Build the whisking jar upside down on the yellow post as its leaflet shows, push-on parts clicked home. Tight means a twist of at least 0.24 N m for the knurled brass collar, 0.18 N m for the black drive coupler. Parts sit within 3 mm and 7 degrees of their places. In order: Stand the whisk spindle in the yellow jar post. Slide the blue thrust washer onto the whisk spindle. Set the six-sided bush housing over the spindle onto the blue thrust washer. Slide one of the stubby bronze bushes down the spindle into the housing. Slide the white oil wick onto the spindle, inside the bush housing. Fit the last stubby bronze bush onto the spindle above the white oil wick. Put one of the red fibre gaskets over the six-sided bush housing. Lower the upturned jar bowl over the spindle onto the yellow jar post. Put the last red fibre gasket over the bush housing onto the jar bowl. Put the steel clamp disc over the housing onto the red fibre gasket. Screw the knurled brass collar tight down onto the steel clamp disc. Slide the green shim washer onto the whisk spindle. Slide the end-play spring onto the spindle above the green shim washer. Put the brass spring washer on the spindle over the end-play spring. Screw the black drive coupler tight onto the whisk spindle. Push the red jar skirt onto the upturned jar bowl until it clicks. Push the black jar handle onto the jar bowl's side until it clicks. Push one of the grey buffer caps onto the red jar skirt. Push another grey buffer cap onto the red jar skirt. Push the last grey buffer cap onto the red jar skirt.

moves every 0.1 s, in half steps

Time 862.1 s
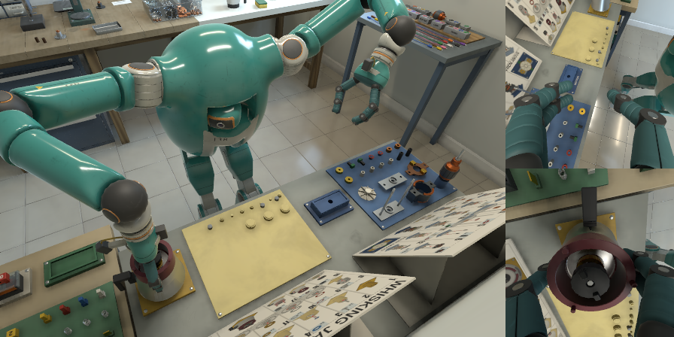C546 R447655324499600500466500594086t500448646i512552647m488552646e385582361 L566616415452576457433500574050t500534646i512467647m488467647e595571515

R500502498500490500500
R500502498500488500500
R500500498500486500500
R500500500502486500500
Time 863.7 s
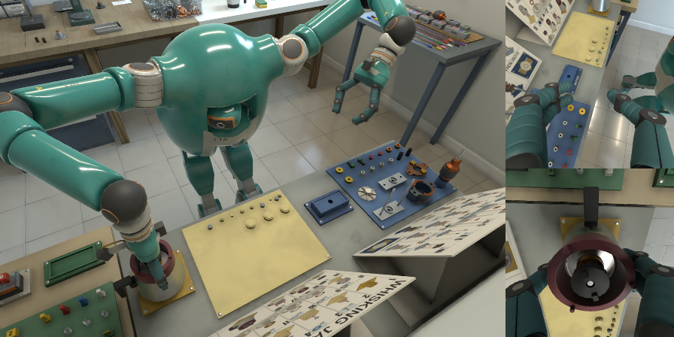C546 R447655324500600500448500585086t500449646i512552647m488552646e385583361 L566616415452576457433500574050t500534646i512467647m488467647e595571515

R500500498500502500500e504494500
R500502498500502500500
hold
hold
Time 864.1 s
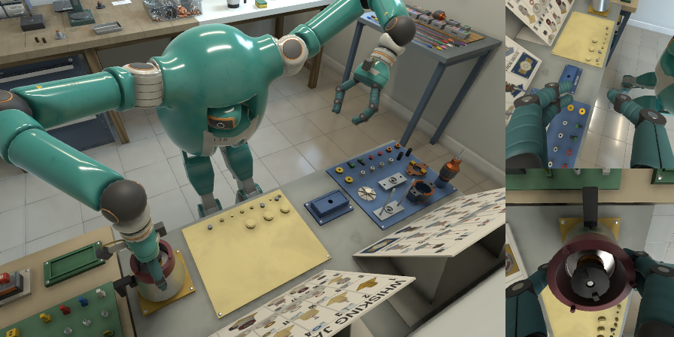C546 R447655324500600500450500587086t500449646i512552647m488552646e385582361 L566616415452576457433500574050t500534646i512467647m488467647e595571515

hold
hold
hold
R500500500500500500500
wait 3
Rt500524498i500480499m500480500
Rt500504500i500497500m500497500
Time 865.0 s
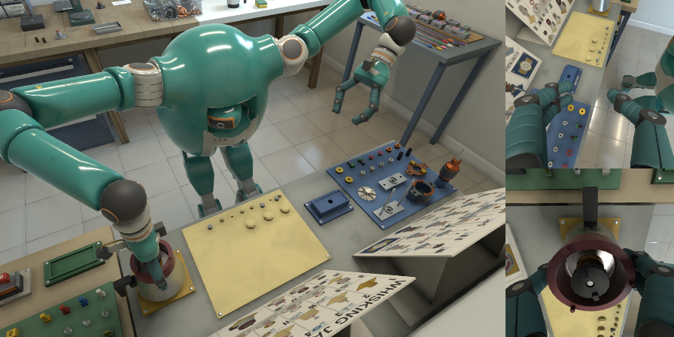C546 R447655324500600500450500587086t500448646i512552647m488552647e385582361 L566616415452576457433500574050t500534646i512467647m488467647e595571515

Rt500499500i500501500m500501500
Rt500498500i500502500m500502500
Rt500497500i500503500m500503500
Rt500493500i500506500m500506500
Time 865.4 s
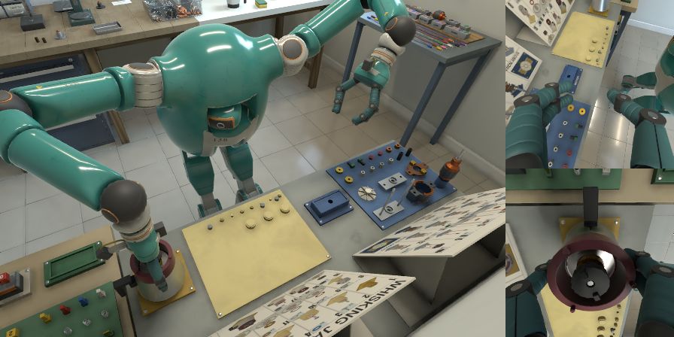C546 R447655324500600500450500587092t500445645i512555647m488555646e385582361 L566616415452576457433500574050t500534646i512467647m488467647e595571515

Rt500492500i500507500m500507500
Rt500495500i500504500m500503500
Rt500499500i500501500
Ri500499500
